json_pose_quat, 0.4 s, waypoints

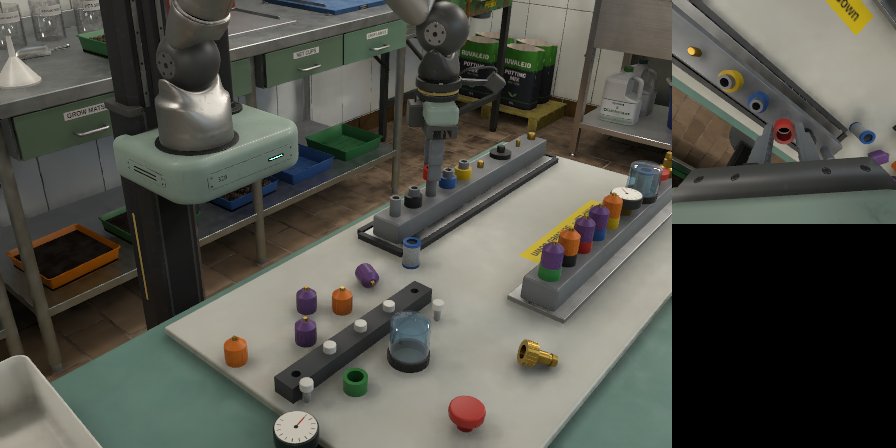R 525 112 104, 0 0 -100, 71 -71 0, 28. Camera 1079 -722 542, -59 65 -48, 74 68 0
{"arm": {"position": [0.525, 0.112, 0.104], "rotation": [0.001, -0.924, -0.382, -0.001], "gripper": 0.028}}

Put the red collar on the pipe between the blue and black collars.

{"arm": {"position": [0.525, 0.112, 0.093], "gripper": 0.000}}
